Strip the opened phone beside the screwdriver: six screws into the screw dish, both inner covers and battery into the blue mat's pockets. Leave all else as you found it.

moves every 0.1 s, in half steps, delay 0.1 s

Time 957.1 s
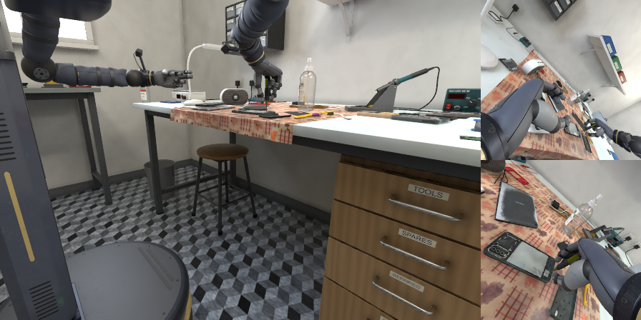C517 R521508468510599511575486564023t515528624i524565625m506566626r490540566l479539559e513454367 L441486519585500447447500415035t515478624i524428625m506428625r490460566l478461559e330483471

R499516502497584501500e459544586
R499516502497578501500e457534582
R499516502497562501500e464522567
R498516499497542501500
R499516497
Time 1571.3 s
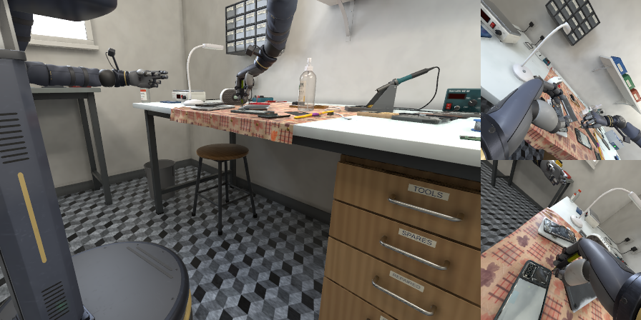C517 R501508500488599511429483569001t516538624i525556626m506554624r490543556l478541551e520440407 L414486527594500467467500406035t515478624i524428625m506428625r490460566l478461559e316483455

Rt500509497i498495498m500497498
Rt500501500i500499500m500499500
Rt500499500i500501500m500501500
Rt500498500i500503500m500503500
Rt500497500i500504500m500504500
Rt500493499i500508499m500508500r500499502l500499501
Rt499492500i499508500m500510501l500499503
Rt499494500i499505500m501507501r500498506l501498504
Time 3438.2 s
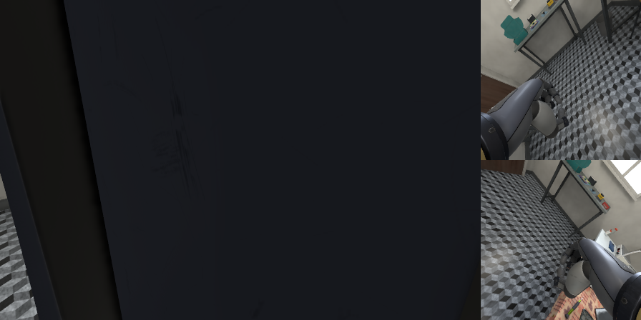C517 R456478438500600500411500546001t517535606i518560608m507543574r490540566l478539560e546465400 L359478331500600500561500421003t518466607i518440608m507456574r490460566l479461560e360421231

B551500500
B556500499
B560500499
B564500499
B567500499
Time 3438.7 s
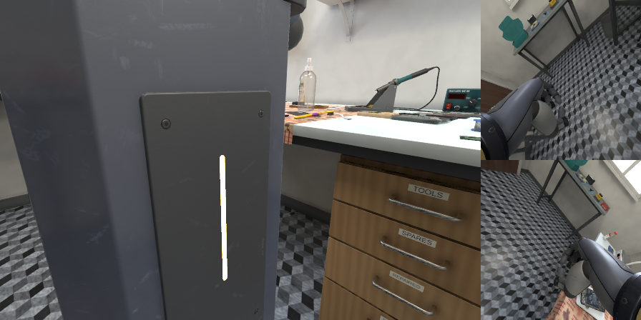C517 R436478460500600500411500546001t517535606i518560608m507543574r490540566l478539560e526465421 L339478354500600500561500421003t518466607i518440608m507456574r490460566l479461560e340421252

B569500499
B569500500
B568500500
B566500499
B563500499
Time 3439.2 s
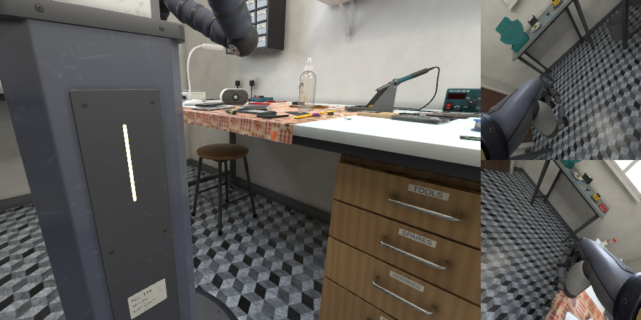C517 R410478488500600500411500547001t517535606i518560608m507543574r490540566l478539560e500465449 L313478382500600500561500421003t518466607i518440608m507456574r490460566l479461560e314421280

B559500499
B555500499
B550500500
B543500500
B535500500
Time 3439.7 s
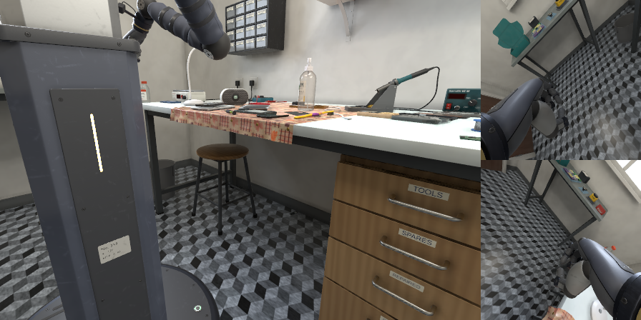C517 R389478511500600500412500547001t517535606i518560608m507543574r490540566l478539560e479465473 L292478405500600500561500421003t518466607i518440608m507456574r490460566l479461560e292421304

B528500499
B520500500
B512500500
hold
hold
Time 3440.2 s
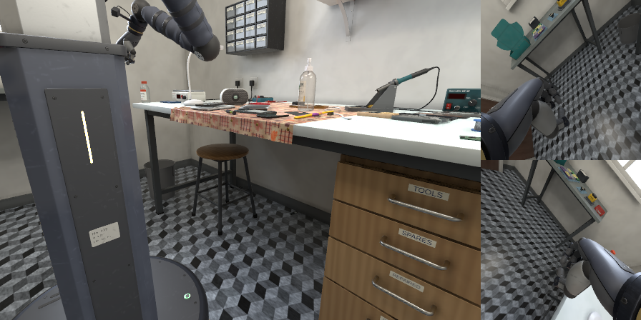C517 R381478520500600500412500547001t517535606i518560608m507543574r490540566l478539560e470465483 L284478414500600500561500420003t518466607i518440608m507456574r490460566l479461560e283421315

hold
hold
hold
hold
hold
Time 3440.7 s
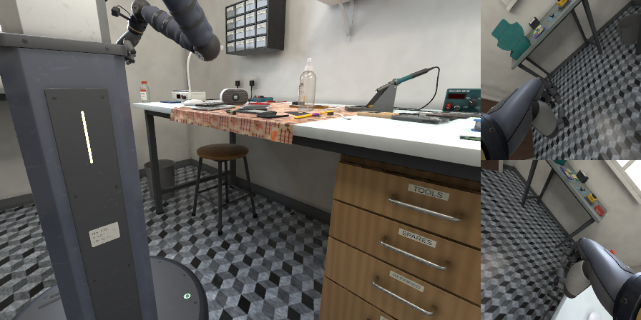C517 R382478520500600500412500547001t517535606i518560608m507543574r490540566l478539560e470465483 L284478414500600500561500420003t518466607i518440608m507456574r490460566l479461560e283421315

hold
Re493508496
Re475530484
Re455546474
Re446550470
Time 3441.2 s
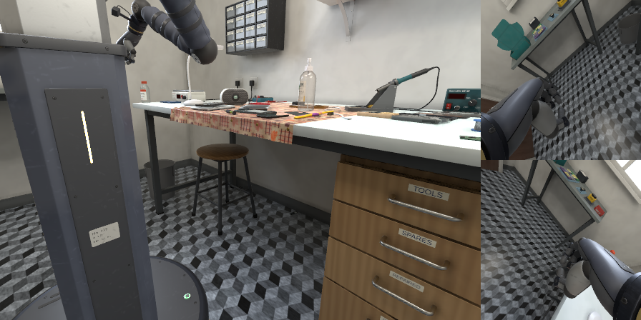C517 R382478520500600500412500547001t517535606i518560608m507543574r490540566l478539560e467468482 L284478414500600500561500421003t518466607i518440608m507456574r490460566l479461560e283421315

Re441546467
Re438542467
Re435536468
Re432532468
Re436526471
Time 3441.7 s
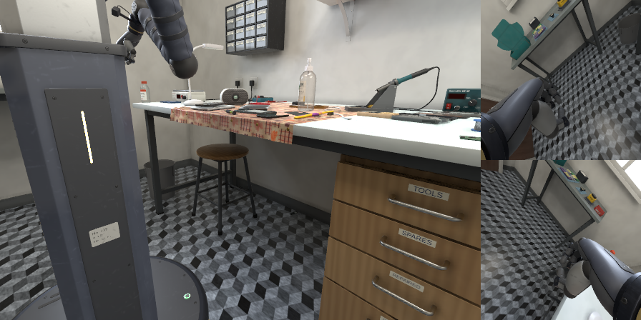C517 R382478520500600500412500547001t517535606i518560608m507543574r490540566l478539560e451480472 L284478414500600500561500421003t518466607i518440608m507456574r490460566l479461560e283421315

Re459514483
hold
hold
hold
hold
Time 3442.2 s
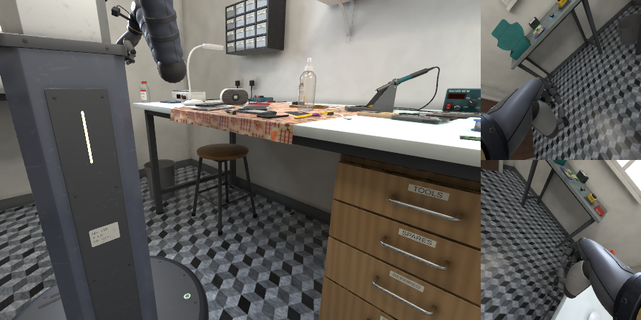C517 R382478520500600500412500547001t517535606i518560608m507543574r490540566l478539560e442484468 L284478414500600500561500420003t518466607i518440608m507456574r490460566l479461560e283421315

hold
R500504500 L500504500
R500510500e498510499 L500510500e500510500
R500516500e497518501 L500516500e500518500
R500520500e499524502 L500520500e500522500
R500526500e500528500 L500526500e500528500
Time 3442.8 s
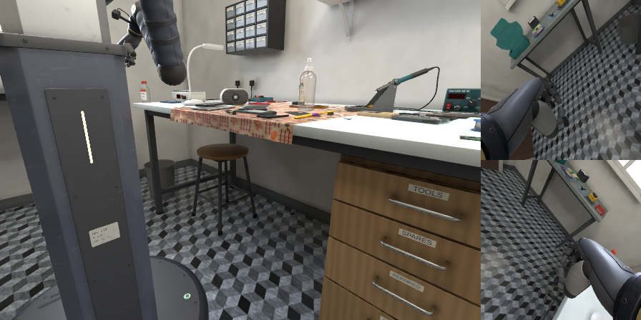C517 R382481520500600500412500547001t517535606i518560608m507543574r490540566l478539560e442486468 L284481414500600500561500421003t518466607i518440608m507456574r490460566l479461560e283423315

R500534500e500534500 L500534500e500534500
R500540500e501540498 L500540500e500538500
R500544500e502542497 L500544500e500542500
R500550500e504542493 L500550500e500544500
R500544500e502540497 L500544500e500540500
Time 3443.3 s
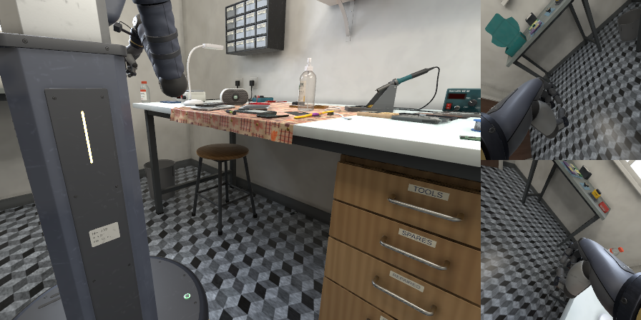C517 R382492520500600500412500547001t517535606i518560608m507543574r490540566l478539560e442495468 L284492414500600500561500421003t518466607i518440608m507456574r490460566l479461560e283433315

R500540500e500540500 L500540500e500538500
R500538500e499540502 L502538501e500540500
R500538500e499540502 L500538500e500540500
R500538500e499540502 L500538500e500540500
R500538500e500540500 L500540500e500540500
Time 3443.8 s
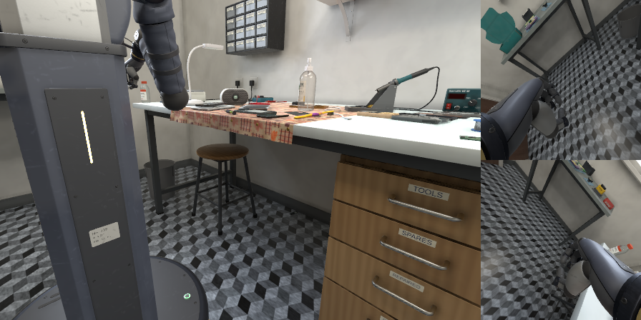C517 R382503520500600500412500547001t517535606i518560608m507543574r490540566l478539560e442507467 L284503414500600500561500421003t518466607i518440608m507456574r490460566l479461560e283444315

R500540500e501540498 L500540500e500540500
R500538500e500540500 L500538500e500540500
R501540498e500540500 L500540500e500540500
R500540500e500540500 L500540500e500540500
R500538500e500540500 L500538500e500540500
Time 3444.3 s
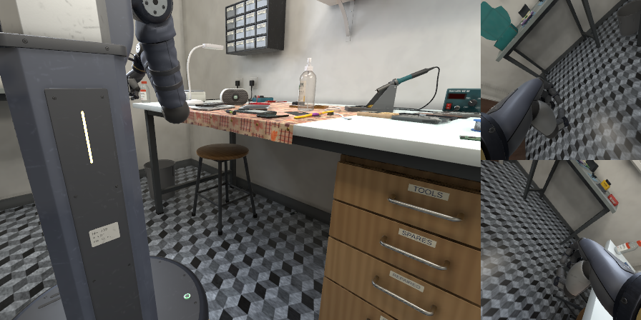C517 R382515520500600500412500547001t517535606i518560608m507543574r490540566l478539560e442518467 L284515414500600500561500421003t518466607i518440608m507456574r490460566l479461560e283456315

R500540500e500540500 L500540500e500540500
R500540500e500540500 L501540498e500540500
R500540500e500540500 L500538500e500540500
R500538500e500540500 L500538500e500540500
R500538500e500540500 L500540500e500538500
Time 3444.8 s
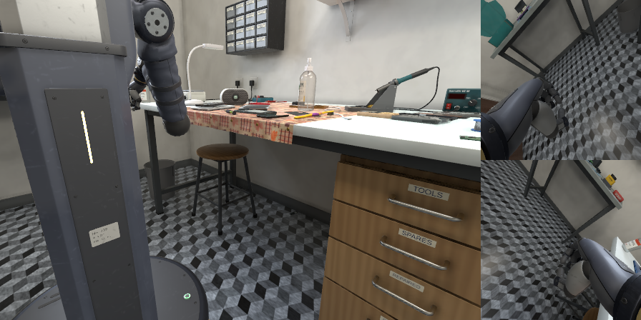C517 R382526520500600500412500547001t517535606i518560608m507543574r490540566l478539560e442529467 L284526414500600500561500421003t518466607i518440608m507456574r490460566l479461560e283467315

R500538500e500540500 L500538500e500538500
R500542500e501540498 L500540500e500540500
R500540500e501540498 L500542500e500540500
R500538500e500540500 L500540500e500540500
R500538500e499540502 L502536501e500540500
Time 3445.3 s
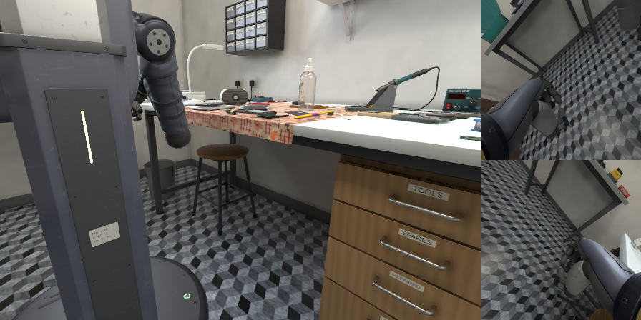C517 R382537520500600500412500547001t517535606i518560608m507543574r490540566l478539560e442540467 L284537414500600500561500421003t518466607i518440608m507456574r490460566l479461560e283478315

R500540500e500540500 L503540499e500540500
R500538500e500540500 L500540500e500538500
R501538498e500540500 L500538500e500538500
R500538500e500540500 L500538500e500540500
R500540500e500540500 L500540500e500540500
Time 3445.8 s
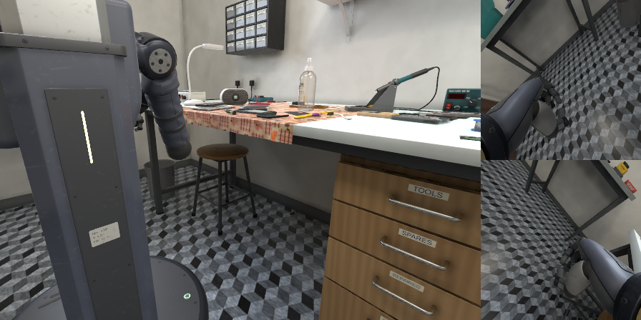C517 R382548520500600500412500547001t517535606i518560608m507543574r490540566l478539560e442551467 L284548414500600500561500421003t518466607i518440608m507456574r490460566l479461560e283489315

R500540500e500540500 L500540500e500540500
R500540500e500540500 L500538500e500540500
R500538500e500540500 L500538500e500540500
R500540500e500540500 L500540500e500540500
R500540500e500540500 L500540500e500540500
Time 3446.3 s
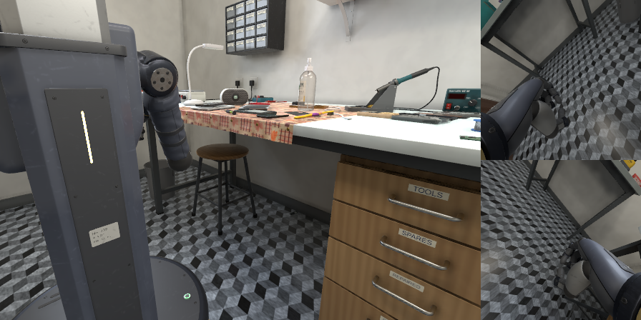C517 R382559520500600500412500547001t517535606i518560608m507543574r490540566l478539560e442562467 L284559414500600500561500420003t518466607i518440608m507456574r490460566l479461560e283500315

R500540500e500540500 L500538500e500540500
R500538500e500540500 L500538500e500540500
R500538500e500540500 L500540500e500540500
R500540500e500540500 L500540500e500540500
R500538500e501540503 L500538500e500538500
